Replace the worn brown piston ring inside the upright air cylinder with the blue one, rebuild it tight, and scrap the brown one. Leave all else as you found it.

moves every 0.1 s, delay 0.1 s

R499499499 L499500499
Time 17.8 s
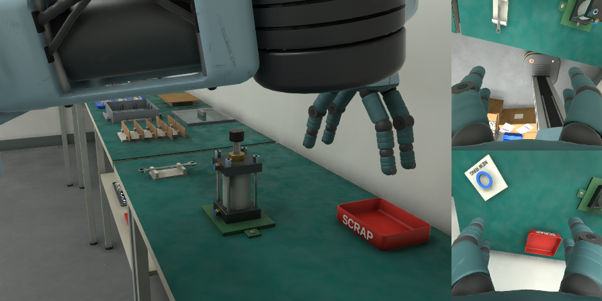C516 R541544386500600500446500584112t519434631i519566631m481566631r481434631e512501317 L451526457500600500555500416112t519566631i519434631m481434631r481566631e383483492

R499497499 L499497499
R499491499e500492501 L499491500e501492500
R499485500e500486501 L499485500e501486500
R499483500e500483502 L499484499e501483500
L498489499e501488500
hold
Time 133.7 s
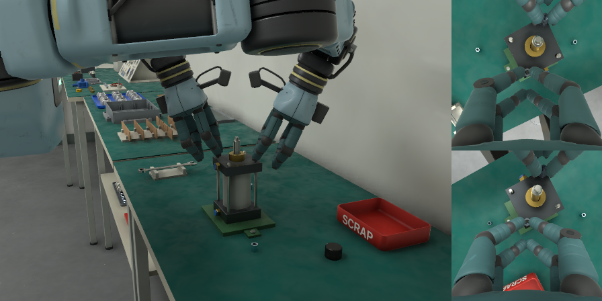C516 R517561431458591500501500600004t519490630i519511630m481505629r481494629e512500358 L491561439537593499499500400004t519511629i519491630m481495628r481505628e447466500

R494498511500439500500t500510496i500484493m500488494r500512495e489500553 L503498487500438499500i500527484m500522486r500478486e523501451
R495499507500462499500t500509496m500489494r500511495 L502499492500461499500
Rt500505498i500492497m500494497r500506497 L500499496500483499500t500491496i500514493m500512494r500488494
R498499500500496499500t500501500i500501500m500499500r500500499 L499499498500496500500t500501500i500501500m500501500r500499500
Rt500499500i500503500m500502500r500498500 Lt500502500i500498500m500498500r500502500
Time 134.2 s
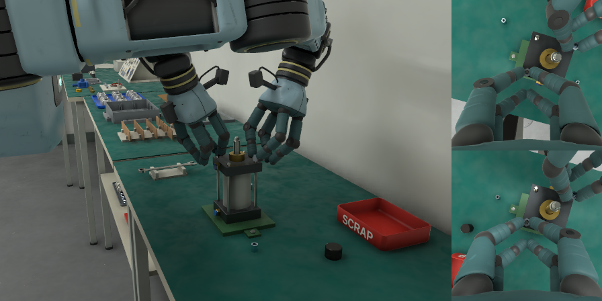C516 R516561434466590475440499580005t519489631i519511631m481506629r481494629e509500377 L492561436531593522560500420005t519511629i519490630m481494629r481505629e455465482

Rt500497500i500505500m500504500r500496500 Lt500504500i500497500m500496500r500504500
R499499499500501499500t500494499i500506500m500508500r500494500 Lt500504500i500497499
Rt500494500i500504500m500509501r500493501 Lt500502500
Rt500496500r500493501 Li500498500m500497500r500503500
Rm500505501r500495501 Lt500501500i500497500m500495501r500506501
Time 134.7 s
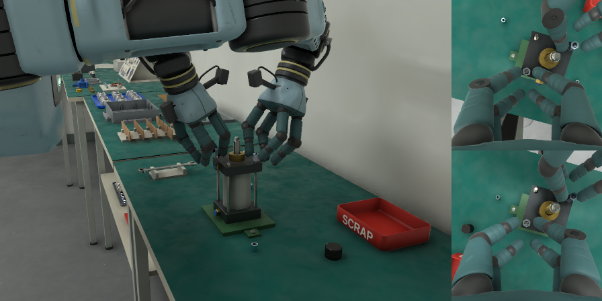C516 R516561434466591475441500580018t519483630i519517631m481514630r481487630e509500377 L492561436530593522559500420013t519515630i519486630m481490629r481509629e455465482

R500500499500504500500 L499499501500504500500t500502501i500497501m500494502r500507502
R502500496500524499500r500498501 L497499504500524500500m500494502r500506502
R503501491500547499500e509500465 L496499509500547500500t500502501
R503500487500564499500e510499445 L495500512500564501500
R501500486500571500500e507497436 L496500514500572500500i500499500m500498500r500502500
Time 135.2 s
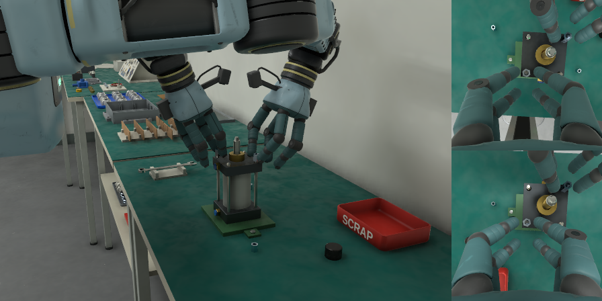C516 R517561433461591487469500595019t519482631i519517631m481517631r481482631e510500372 L491561438535593512531500405018t519517631i519483631m481483631r481516631e453465487

R498499485501574500500e502494431 L499500513500574500500
R495499486501575501500e495491429 L502499513499574500500m500499500r500501500
R492499486501575501500e490488435 L506499512499574500500
R489499488501575501500t500504500i500496500m500496500r500505500e485484441 L509499511499574499500t500496500i500505500m500504500r500496500
R487499491501574501500e484481455 L511500509499575499500
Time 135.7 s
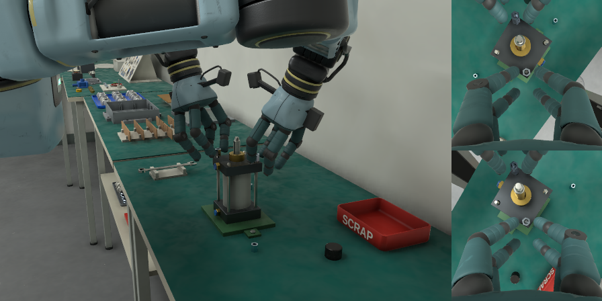C516 R516562428470591527568500574019t519482631i519517631m481517631r481482631e510497344 L492561442526593475433499426019t519518631i519482631m481482631r481518631e442471511

R485498494501570501500r500505500e485478468 L512500506499571499500t500496500m500504500r500496500
R488498497502549501500t500504501i500496501m500496501r500505500e490483483 L508499503499551499500t500496500i500505500m500504500r500496500
R494498499502522501500i500496500m500496500 L502499500499523499500t500496500m500504500r500496500
R502499501500485501500t500501500i500499500m500499500r500501500 L495499499500485499500t500495498i500509497m500509497r500492497
R508499502499455501500t500505498i500493497m500493497r500508497 L490500497501455499500t500488493i500520489m500519490r500481490
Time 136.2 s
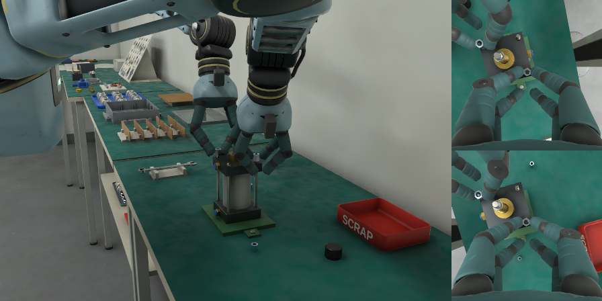C516 R513561427496591542599500511008t519487632i519512631m481511631r481489631e505489331 L495561444504593463401499489008t519512631i519488631m481488631r481512631e443486518

R510500505500437501500t500508496i500488494m500488494r500513494 L488499494500437500500t500484491i500526485m500523486r500477486
R510499508501430501500t500511495i500485493m500486493r500516492e516520544 L487499492499431500500t500486493i500523487m500517490r500483490
R508499511501428501500t500512494i500484492m500487493r500514492e515517557 L489498490499429500500t500481491i500528482m500522486r500477486
R506499512501426500500t500512494i500482491m500485492r500515492e511512566 L491499488499427500500t500480490i500531480m500524484r500475484
R503499513501426500500t500513494i500480490m500484492r500516491e506510572 L494499486500426499500
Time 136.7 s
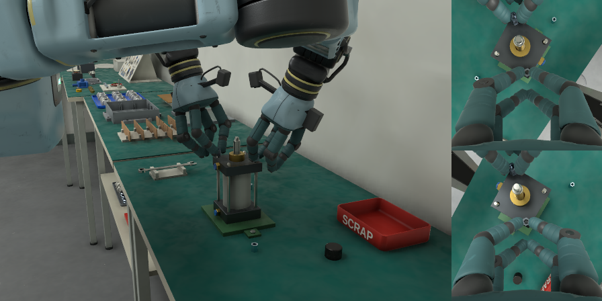C516 R517561429465591521554501584005t519489630i519510630m481506628r481495629e510497343 L492561442531593480446500416004t518510629i519490630m481495628r481505628e441471511

R500499514501426500500t500513493i500479488m500483490r500517489e499508571 L497499485500425499500
R497498514501426500500t500514493i500477487m500482489r500518489e494506571 L500499485500425499500i500530481m500523485r500477485
R495498513500428500500e488502563 L502499486500427499500t500481490
R495497509500447500500t500514493i500475485m500480488r500520488 L502498489500446499500
R496495505500470500500t500515493 L501496493500470499500t500482491i500529482m500522486r500478486
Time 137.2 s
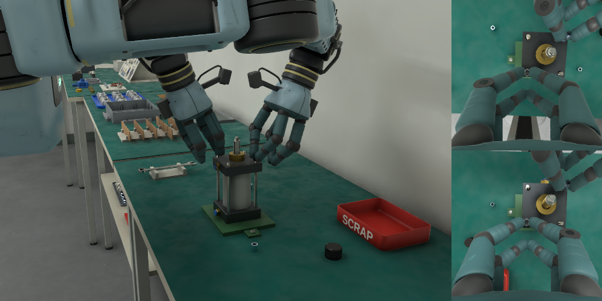C516 R517561434463591480453500588004t519490630i519510630m481506628r481495628e510500372 L492561437532593518547501412004t518510629i519490630m481495628r481505628e451463486

R498492501r500520487 L499493497
R499490500500497499500 L499491499
R499491499 L498493500
Ri500481489m500480489r500520488
Rt500506497i500488494m500487493r500514493
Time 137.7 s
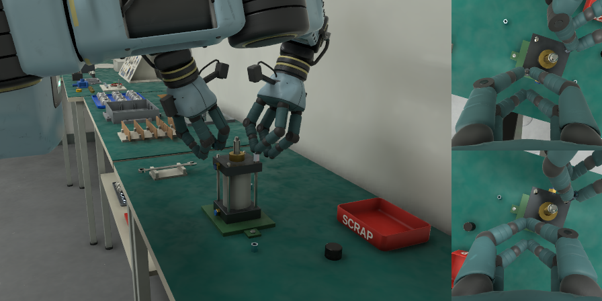C516 R516559434467591474439500579000t519494628i519505628m481506628r481496628e509499377 L491558436530593523561500421004t518510629i519490630m481495628r481505628e453463481

Rt500495503i500504503m500503502r500497502
R499499500t500500501i500497499m500496498r500505498
Rt500506497i500488494m500487494r500513493
Rt500507496i500488494m500487494r500513493 L498499500500503500500
R499500500500499500500t500500499i500498498m500496498r500503498 L497497502500510500500
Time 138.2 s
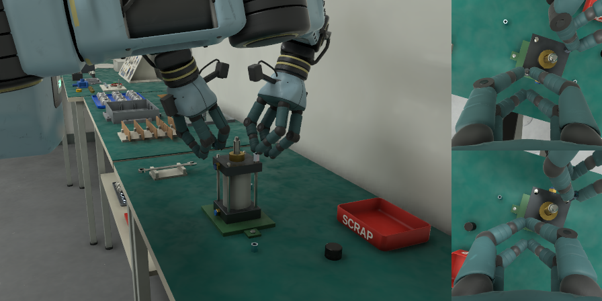C516 R516559434467591474439500579000t519493629i519504628m481506629r481495629e509499377 L492558436530593523561500420004t518510629i519490630m481495628r481505628e453463481

Rt500493502i500509502m500507501r500492501 L495495507499519500500
R499500500500501500500t500489502i500514503m500512502r500487502 L492492514499529501500
Rt500491502i500512503m500510502r500489502 L495492525498532504500
Rt500495501 L503494536496525509500
R500501498500509500500 L513498547495513514500
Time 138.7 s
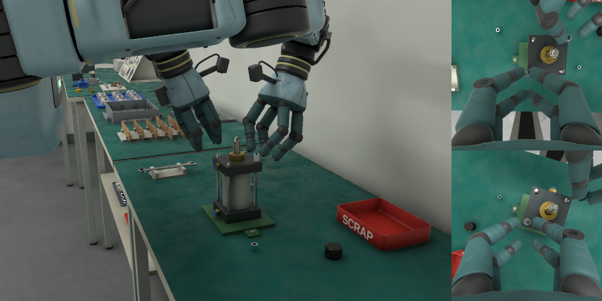C516 R516559434467591475439500580017t519483631i519516631m481516631r481484631e509499377 L490556441533594511532500405004t518510629i519490630m481495628r481505628e448462492

R502507495500528500500 L524502555494501517500
R503509490500547500500e509504463 L527509556494494519500
R503508487500559500500e510503452 L526520548495492518500
R501503485500563500500t500505500i500495500m500495500r500505500e507497443 L519533536496493514500
R499500485500564500500e502495438 L511548522498495510500
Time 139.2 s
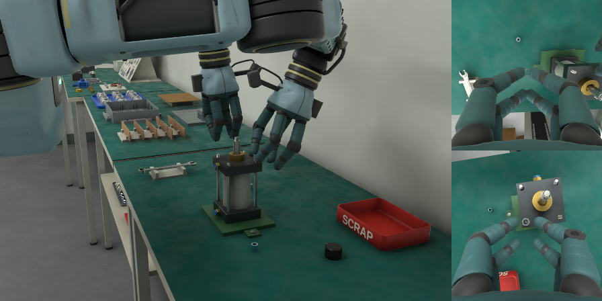C516 R517561432459591494487501599019t519482631i519518631m481517631r481483631e511500367 L499560462509600502532499405004t518510629i519490630m481495628r481505628e444473510

R497498488501555501500t500505500i500495500r500505500e499494447 L505557511499497506500
R497498492501535501500t500501500i500499500m500499500r500501500 L501558504500499503500e521535496
Rt500507497i500490496m500490496r500510496 L500552500500500501500e516534499
Rt500514493i500478489m500479489r500521489 L499541500
R499500502500491500500t500520489i500469481m500471482r500530482 L499529499
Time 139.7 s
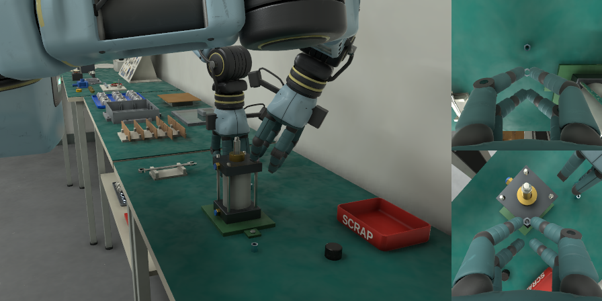C516 R517561429462591518543500590006t519489630i519512631m481509629r481491629e511498349 L501582467500600500535500406004t518510629i519490630m481495628r481505628e451486510

R500500506500471500500t500518491i500471483m500477486r500523486 L498517499
R501499509500452500500i500472483 L498509499t500490496i500517491m500513493r500487493
R500499512500441500500r500522486e498506559 L499504499500500499500t500499500i500502500m500501500r500499500
R497499513500438500500e494503561 Lt500502500i500498500m500498500r500502500
R495499512500437500500e490501557 Lt500504500i500496500m500496500r500504500
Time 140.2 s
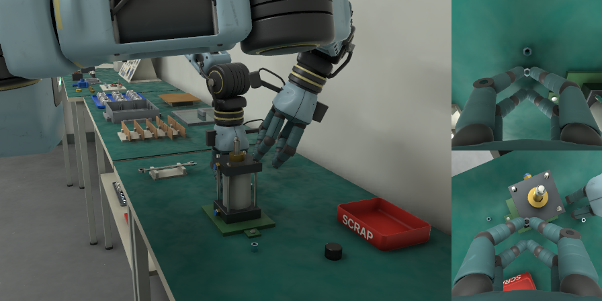C516 R517561432458591497492500600004t519490629i519510630m481505628r481495628e512500361 L501588466501600500535500406006t518511630i519489631m481494628r481506628e453491510

R494498510500446500500 Lt500506500i500494500m500493501r500507501
R495496506499465500500 Lt500507501i500493500m500492502r500508502
R497494502 Lt500504501m500492502r500508502
R498491500i500473484m500479487r500521487 Li500497500m500494502r500506502
R499490499 Lm500496501r500504501
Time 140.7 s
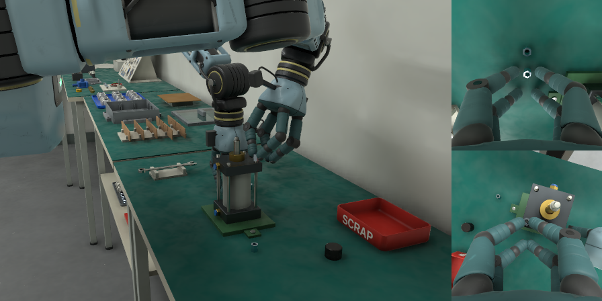C516 R516561435466591474439500580004t519490629i519510630m481505628r481495628e509500377 L501588466501600500535500406021t518519631i519482631m481485630r481515630e453492510

Rt500513493i500476486m500480488r500520488 Lm500497501r500503501
R499497499501500500500t500511495i500481489m500481489r500519489
Rt500495503i500506503m500505503r500495503
Rt500499501i500497499m500497499r500503499
R499500499500500500500t500506498i500487494m500488494r500512494
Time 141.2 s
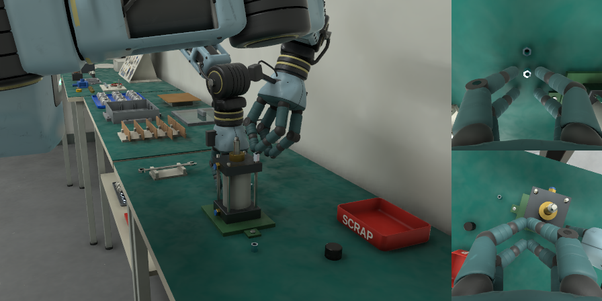C516 R516559435467591475439500579000t519493629i519507629m481507629r481493629e509499377 L501588466501600500535500406022t518519631i519481631m481481631r481518631e453492510

Rt500496501i500503501m500503501r500497501 L499499500
Rt500495502i500506502m500506502r500494502 L499494500
R499500499500499500500t500492502i500510502m500509502r500491502 L498487501
R499499499500500500500t500492501i500510501m500509501r500491501 L495475505
R499499499500501500500m500507501r500493501 L491464512t500505500i500495500m500495500r500505500
L485455521t500517500i500483500m500483500r500517500
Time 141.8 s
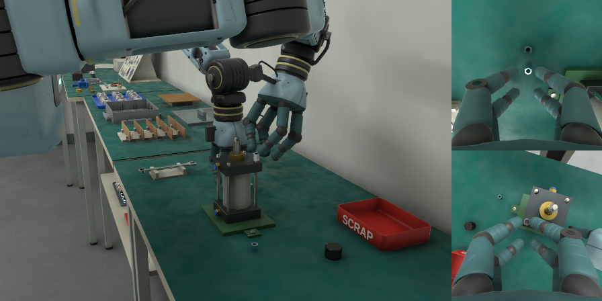C516 R516559434467591474439500579012t519485631i519513631m481514631r481486631e509499377 L501585467501600500535500406022t518519631i519481631m481481631r481519631e452490511

R499500499500503500500 L480451529t500528500i500472500m500472500r500528500
R501504496500521499500 L476449536500500501500t500526500i500473500m500473500r500528500
R503509491500544499500e508503467 L474449538
R503509486500563500500e510502448 L474450538e451494525
R502505484500572500500e508498436 L475453535e454499522
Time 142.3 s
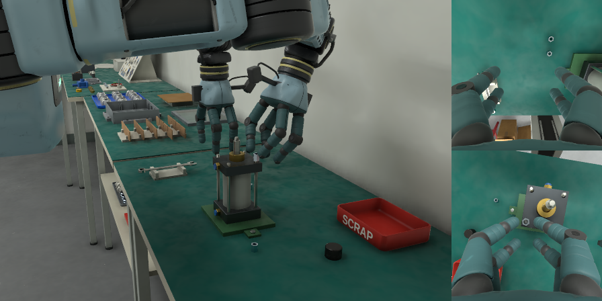C516 R517560434463591481456500590019t519482631i519517631m481517631r481483631e510500373 L493565479502600500535499406080t518549631i519453631m481453632r481547632e435481522

R499501484501575501500e503495430 L479462529501500502500e464501516
R496499484501575501500e496491428 L484472521
R492499486501575501500 L490484512
R490498487501575501500t500505500i500496500m500495500r500505500
R487498490501575501500
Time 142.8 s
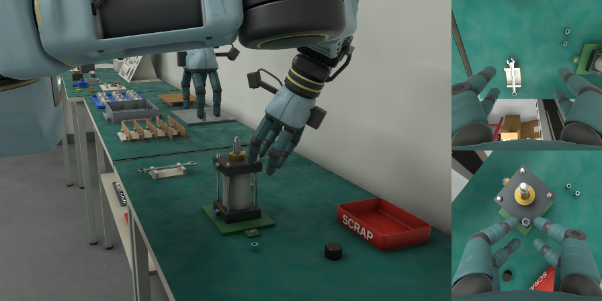C516 R517562429466591523556500583019t519482631i519517631m481517631r481483631e511497345 L486550491501600500535499406085t518551631i519450631m481450631r481551631e420481528

R486498493501573501500t500505500i500496500m500495500r500506500e484475466
R487498496501553501500i500496500m500496500r500504500 L499499500
Rt500502499i500498499m500497499r500503499
Rt500508496i500489495m500488494r500512494
R500500500500499501500t500515493i500479490m500478489r500522489
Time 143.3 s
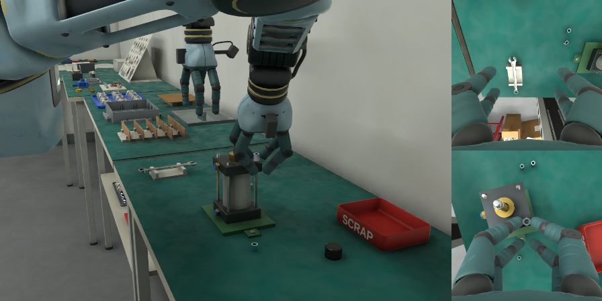C516 R513561427496591542600500510009t519487631i519513631m481511631r481489631e505489331 L485550491500600500535500406085t518551631i519450631m481450631r481551631e420481528

R504500501500478500500t500517492i500474486m500476486r500524486
R509500502500455500500t500519491i500473485m500477486r500524486
R511499505500437500500t500518491i500474485r500523486
R511499508501429501500i500475486m500478487e516519544
R509499511501426501500t499517492i500476487m500479488r500521487
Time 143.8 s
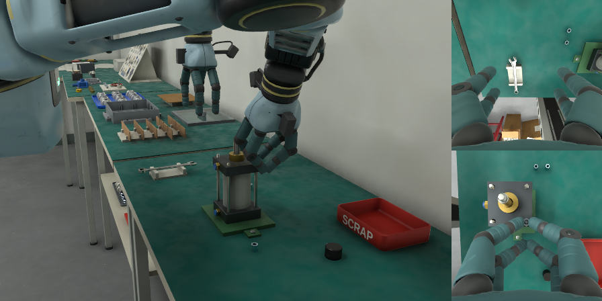C516 R515561427481591536589500546004t519490630i519510630m481505628r481495629e507494335 L485549491500600500535500406085t518551631i519450631m481450631r481551631e420481528

R507499512501425501500
R504499514501425500500t499516492i500477487m500480488r500520488e506512572
R501499514501426500500t500515493i500478488m500481489r500519489e500508574
R497499514500426500500r500518489e493505571
R495499513500429500500i500479489m500482490e489503565
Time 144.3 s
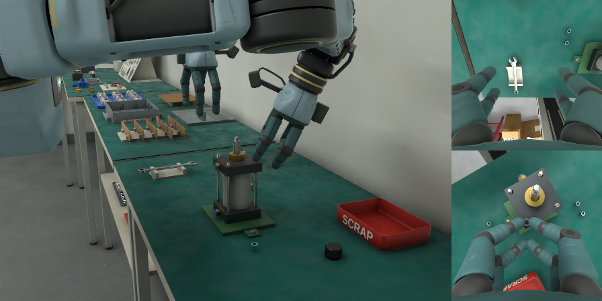C516 R517561431458591501503500600004t518490630i519510630m481505629r481495629e512499361 L486550491500600500535500406085t518551631i519450631m481450631r481551631e420481528

R494497509500447500500t500514494r500518490
R496495505500470500500
R498493501
R500492499t500514494i500480490m500483491r500517491
Rt500513494i500481490m500484491r500516491
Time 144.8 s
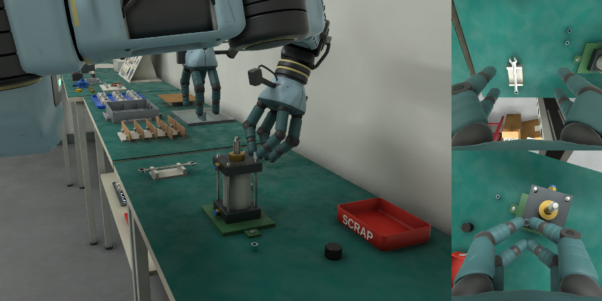C516 R516560435466591474439500579004t519490630i519510630m481505629r481495629e509499377 L485550491500600500535500406085t518551631i519450631m481450631r481551631e420481528

R499496499
Rt500512495i500482491m500485492r500515492
Rm500486492
Rr500514492
Ri500483492m500486493
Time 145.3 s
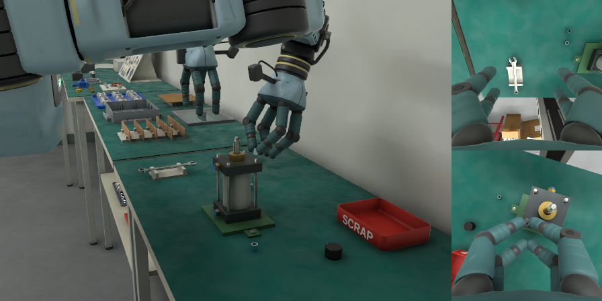C516 R516559435467591474439500579004t519490630i519510630m481506629r481495629e509499377 L485550491500600500535500406085t518551631i519450631m481450631r481551631e420481528

Rt500511495
hold
R499500498i500484492m500487493r500513493 L500499498
hold
hold
R500499498
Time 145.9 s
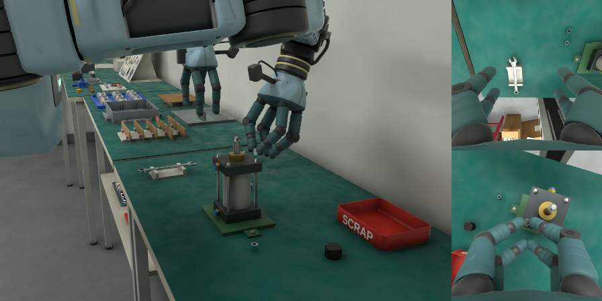C516 R516559435467591474439500579004t519490630i519510630m481506629r481495629e509499377 L486550491500600500535500406085t518551631i519450631m481450631r481551631e420481528

hold
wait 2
R501498497500507500500 L501497492
R503496494500516499500 L504494483
R508494486501527497500 L509490469
R514492476503532494500e508492456 L514487457500499500500
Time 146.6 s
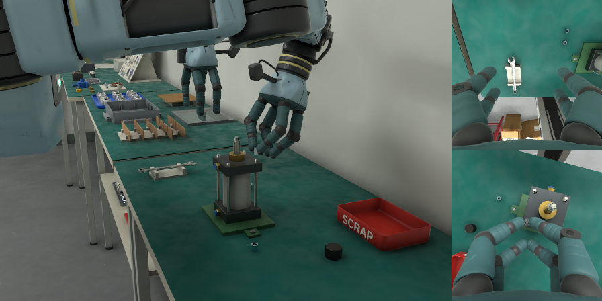C516 R517558434465591476444500583005t519490630i519511630m481506629r481495629e509499376 L486549489500600500535500406085t518551631i519450631m481450631r481551631e421480528

R517494462507526487500e506484437 L517488446
R517498451509514480500 L518490441
R512509448509502476500 L518494438
R508522452508494476500 L519497437e543490461
R504540467506493481500 L520501437e542493458
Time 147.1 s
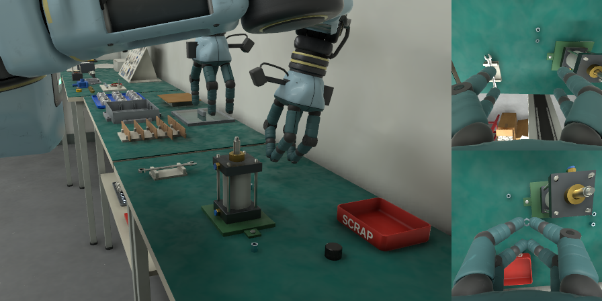C516 R524558420480598495472499596004t519490630i519511630m481506629r481495629e511493350 L493545468500600501536501407085t518551631i519450631m481450631r481551631e436475517

R501553481504494487500 L520504438e540497456
R499559492502497493500 L519508441e537502457
R499556497 L517511446e533505458
R498546499 L513511456
R498534500 L509509468
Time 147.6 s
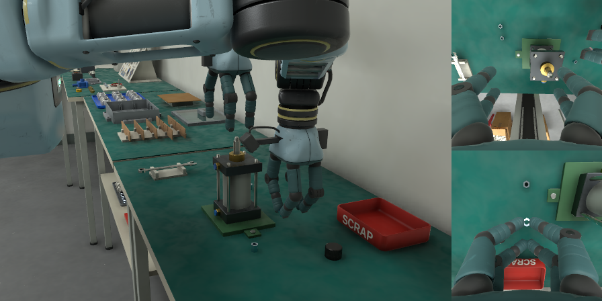C516 R525578411499600500465500594004t519490630i519511630m481506629r481495629e510499340 L501547443499600501536501407085t518551631i519450631m481450631r481551631e453473499

R498522500 L504505482
R499513501t500508497i500488494m500490495r500510495
R499506501t500503499i500496498m500497498r500503498
Rt500499500i500501500m500501500r500499500 L499500501
Rt500497500i500503500m500503500r500497500
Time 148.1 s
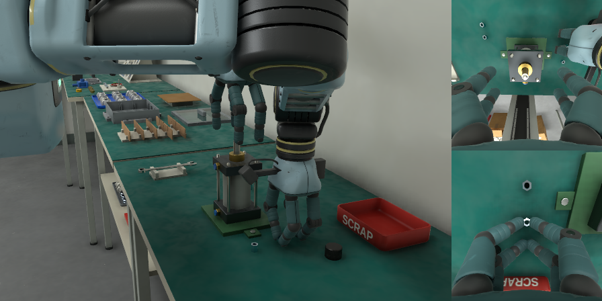C516 R525588411499600500465500594005t519490630i519511630m481506629r481494629e511504342 L504549435500600500536500407085t518551631i519450631m481450631r481551631e457475492

Rt500495500i500504500m500505500r500495500
Rt500492500i500507500m500509501r500491501
Rt500494501i500505501m500509502r500491502
Rr500492502
Rm500504501r500495501
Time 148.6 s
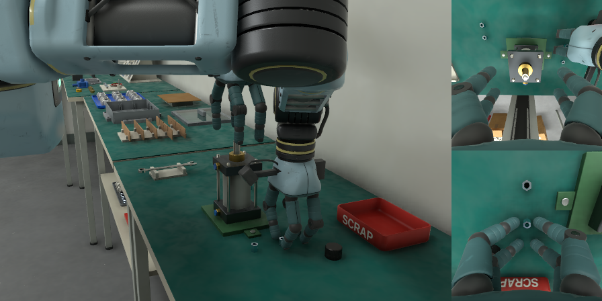C516 R525588411499600500465500594020t519482631i519518631m481514630r481486630e511504342 L504549435500600500536500407085t518551631i519450631m481450631r481551631e457475492

hold
Rm500502500
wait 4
R498499501 L499500501
hold
L498500502
R499499501
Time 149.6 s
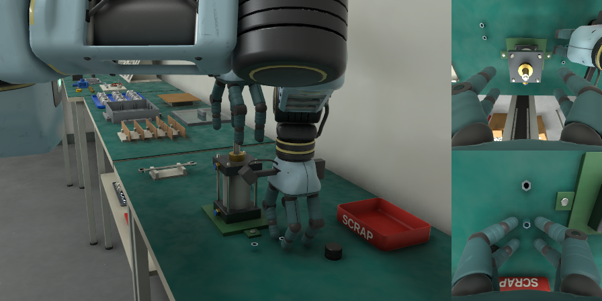C516 R525588411499600500465500594022t519481631i519519631m481519631r481481631e511504342 L504549435500600500536500407085t518551631i519450631m481450631r481551631e457475492

L498499501
L499499500
hold
R499496500 L499502500
R499488500 L499507500
R500474497500502500500t500499500i500501500m500501500r500499500 L499515501
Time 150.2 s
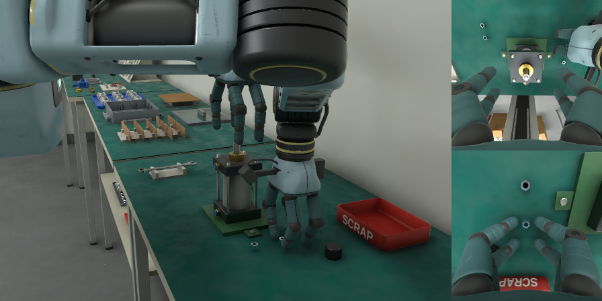C516 R525588411499600500465500594022t519481631i519519631m481519631r481481631e511504342 L504549435500600500536500407085t518551631i519450631m481450631r481551631e457475493

R501458492500506500500e495480486 L499524501
R502445485500511500500e492475480 L498530501
R504435479500515500500e489474475 L499530501
R505431475500518500500e486475471 L499526501
R505431473499519500500e485477473 L499518500
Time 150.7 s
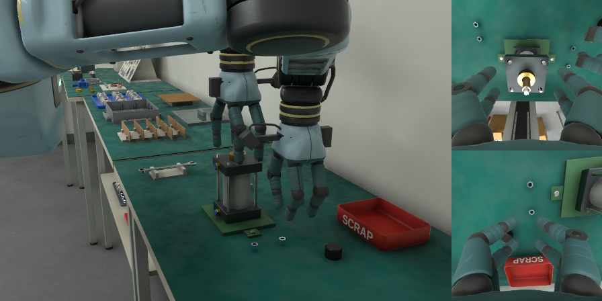C516 R526571407499600500474500597024t519480631i519520631m481520631r481480631e508496335 L504559435500600500536500407085t518551631i519450631m481450631r481551631e459479492

R504439476499518500500 L498511500t500488500i500512500m500511500r500489500
R503452481499514500500
R502468488499509500500 Lt500489500i500512500m500511500r500489500
R500483494 L499500501i500505500m500504500r500496500
Lt500501500i500499500m500498500r500496500
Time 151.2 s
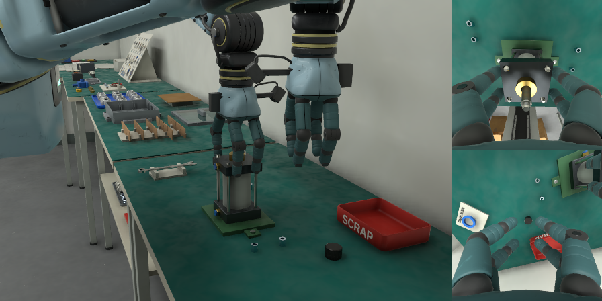C516 R528548398500600501497499600024t519480631i519520631m481520631r481480631e503489326 L504564435500600500536500407065t518540631i519459631m481458631r481542632e460481492

Lt500495499i500509499m500508499r500492499
R499499500 Lt500482497i500527495m500527495r500474495
Lt500471493i500543487m500543487r500460488
Lt500470493i500545486m500545486r500457486
L499497501t500473494i500541488m500541488r500461489
L499494501t500476496i500537491m500537491r500465491
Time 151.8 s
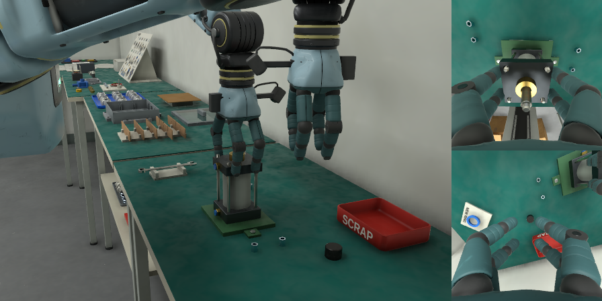C516 R529546397500600500498500600024t519480631i519520631m481520631r481480631e502489326 L504564435500600500536500407061t518538630i519461631m481461631r481538631e460481492

L499488501t500478496i500534492m500534492r500468492
L499483501t500480497i500532493m500532493r500470493
L499476501t500481497i500531494m500531494r500472494
L499471501i500530494m500530494
L498466502r500473494
